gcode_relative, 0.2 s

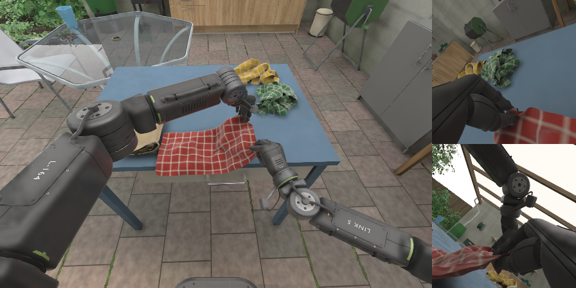R 490 -117 894, 79 34 -52, 47 21 86, 0, tips 11 34 105, 20 41 105, 1 42 107, -10 39 102, -23 40 92. L 623 -103 902, 3 -2 -100, -80 60 -3, 0, tips 14 -32 106, 20 -44 106, 3 -42 106, -11 -38 102, -23 -40 92. Base. Head 0 50. Camera 131 -2 1344, 64 0 -77, 0 -100 0

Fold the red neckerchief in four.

T1 G91 G1 X-1.0 Y19.3 Z12.3 A-1.8 B3.7 C4.3 S0.0
T2 G91 G1 X-0.2 Y20.1 Z10.4 A-0.8 B-0.9 C-0.8 S0.0
